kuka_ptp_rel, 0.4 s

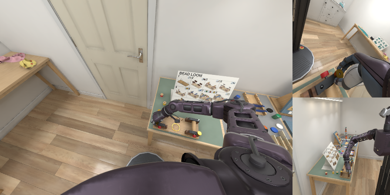R joints 50 51 -93 97 95 -37 -65, 358 -122 86, 0 -1 -100, -9 100 -1, 18, tips 12 25 104, 21 55 105, 6 55 105, -8 34 52, -17 33 47. Torso joints 837. Base. Head -8 55. Camera 122 -14 747, 57 -8 -82, -14 -99 0

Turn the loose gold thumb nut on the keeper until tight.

PTP_REL {A1 -23.60, A2 2.55, A3 22.84, A4 12.13, A5 -54.46, A6 -0.85, A7 67.36}
GRIP(2.3)
SET_thumb({thumb_x 0.7, thumb_y 1.5, thumb_z -0.1})
SET_index({index_x -0.4, index_y 0.8, index_z 0.7})
SET_middle({middle_x -0.1, middle_y 0.3, middle_z 0.0})
SET_ring({ring_x 0.1, ring_y 0.1, ring_z -1.6})
SET_little({little_x -0.4, little_y -0.3, little_z -1.9})
